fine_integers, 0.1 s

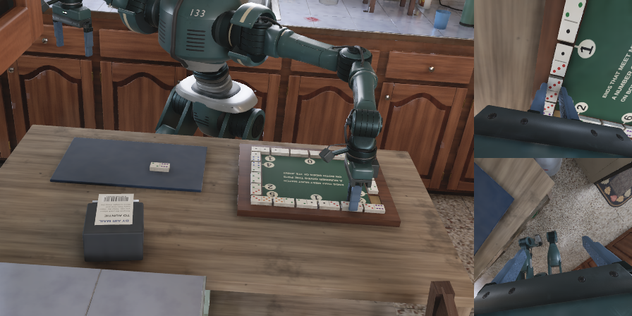R 364 -203 1063, 0 0 -100, 0 -100 0, 110. L 319 696 886, 3 4 -100, -84 -54 -4, 24. Base. Camera 1454 1059 1647, -74 -46 -50, -56 83 7
36389,-20267,106259,-31409,-3,4,11000,31924,69576,88594,-27140,14860,-44,2386,0,0,0

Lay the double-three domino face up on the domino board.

36394,-20272,106243,-31408,-2,0,11000,31902,69458,88395,-27376,14835,-18,1486,1,-2,0
